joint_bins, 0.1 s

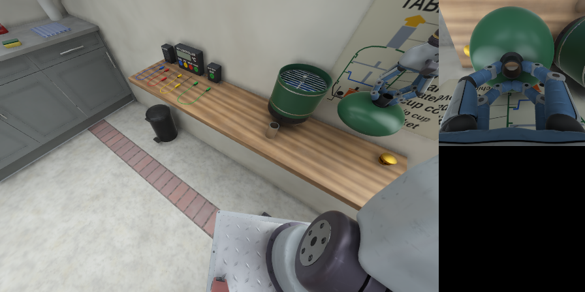R joints 31 24 95 0 61 -92, 728 -283 250, 0 0 -100, 48 88 1, 27, tips 19 -21 146, 18 22 147, -18 5 141, -18 -5 141. Torso joints 479. Camera 248 199 559, 56 7 -82, 13 -99 0

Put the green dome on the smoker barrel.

125 122 127 128 136 131 25 128 128 128 128 128 128 128 128 128 128 128 128 128
